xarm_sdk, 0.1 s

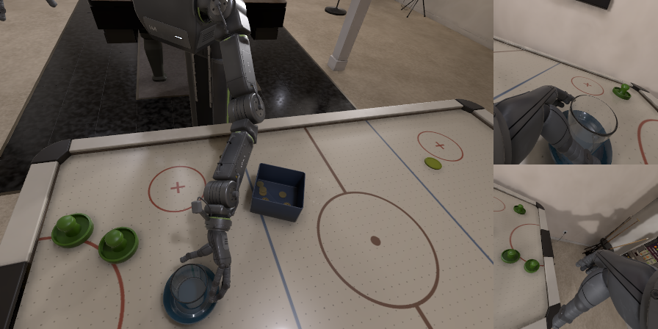R 516 34 475, 0 0 -100, 100 0 0, 81, tips 13 -10 103, 18 89 104, 3 90 105, -11 90 102, -24 88 86. L 666 529 74, 81 -22 -54, -26 -97 2, 81, tips 13 19 98, 17 -92 103, 3 -95 102, -11 -95 99, -23 -90 85. Camera 776 662 666, -60 -27 -75, -50 86 9
right.set_servo_cartesian([516.0, 34.4, 475.5, -179.8, 0.1, 90.0])
right.set_gripper_position(850)
right.move_thumb(12.5, -10.3, 103.3)
right.move_index(17.8, 89.0, 104.3)
right.move_middle(3.3, 89.6, 105.3)
right.move_ring(-10.6, 89.9, 102.2)
right.move_little(-23.6, 87.8, 85.8)
left.set_servo_cartesian([666.0, 528.8, 73.9, 178.3, -57.1, -13.4])
left.set_gripper_position(850)
left.move_thumb(12.7, 18.8, 98.4)
left.move_index(17.4, -91.8, 103.1)
left.move_middle(3.4, -94.8, 102.1)
left.move_ring(-10.8, -95.1, 99.2)
left.move_little(-23.3, -89.5, 84.7)

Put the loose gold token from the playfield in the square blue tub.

right.set_servo_cartesian([515.9, 34.3, 475.6, -179.9, 0.1, 90.0])
left.set_servo_cartesian([643.6, 535.1, 109.8, 178.2, -57.2, -13.4])
left.move_thumb(12.7, 16.6, 99.6)
left.move_index(17.8, -95.5, 100.6)
left.move_middle(3.3, -94.6, 102.3)
left.move_ring(-10.7, -96.1, 98.8)
left.move_little(-23.1, -92.3, 82.9)
